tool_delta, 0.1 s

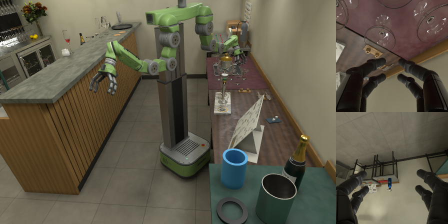R -398 508 1067, -27 70 -65, 92 0 -39, 99, tips 19 -58 147, 18 58 147, -18 58 147, -18 -58 147. L 690 810 2116, 28 83 -47, 86 0 51, 24, tips 19 20 147, 18 -20 147, -18 -20 147, -18 20 147. Base. Camera 1022, -4 53 85, 100 7 0

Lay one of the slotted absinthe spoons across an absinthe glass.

R500501500500500500501t500500500i500500500m500500500r500500500 L500500500500500500499t500500500i500500500m500500500r500500500 B480531468
